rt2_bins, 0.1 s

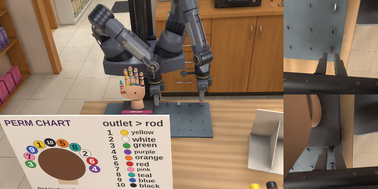R 390 58 837, 0 0 -100, -99 11 0, 16. L 415 278 863, 0 0 -100, -99 11 0, 16. Camera 1580 64 1737, -81 -5 -58, 0 100 -9

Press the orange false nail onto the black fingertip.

0 128 128 128 128 128 128 217 128 128 128 128 128 128 218
